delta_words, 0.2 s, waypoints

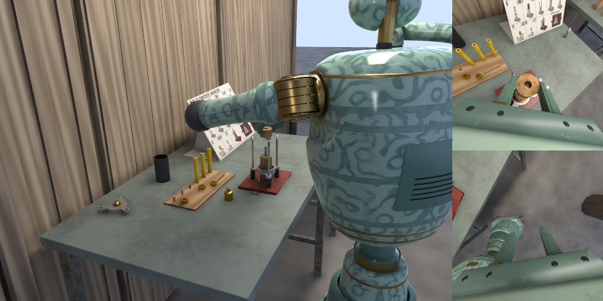R 597 321 1431, 0 100 -1, 89 0 45, 48. L 130 432 1341, -24 71 66, 94 0 34, 44. Base. Camera 654, -1 36 93, 100 4 0

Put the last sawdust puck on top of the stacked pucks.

R right 0 L down 23 near 1 tipaway 0 close 3 B500500500
